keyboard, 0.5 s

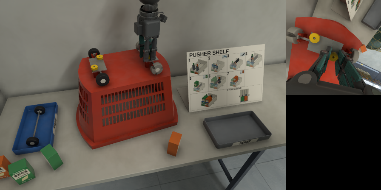R 21 408 672, 0 100 0, 40 0 -92, 22. Base. Camera 746, 1 68 73, 100 -1 0

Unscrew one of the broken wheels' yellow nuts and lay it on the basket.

> q60 x6
